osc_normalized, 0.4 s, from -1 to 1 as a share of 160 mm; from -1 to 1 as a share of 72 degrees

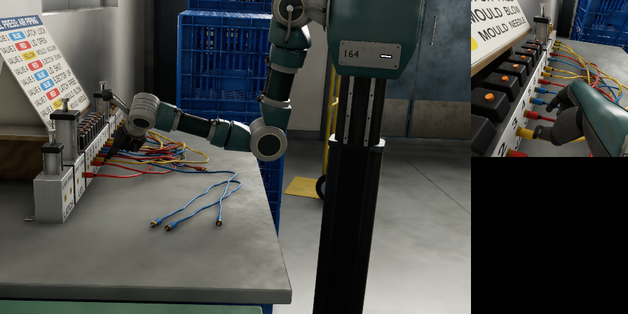R 86 -648 60, 7 -53 -85, -97 -23 6, 18, tips 20 22 126, 15 66 126, 6 43 74, -10 40 66, -22 39 59. Base. Camera 1370 103 492, -92 -28 -28, -31 95 5

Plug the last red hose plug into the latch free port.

[-0.049, 0.162, 0.213, 0.000, 0.000, 0.000, 0.74, -0.031, 0.038, -0.009, 0.000, 0.000, 0.000, 0.000, 0.000, 0.000, 0.000, 0.000, 0.000, 0.000, 0.000, 0.000, 0.000, 0.000, 0.000]
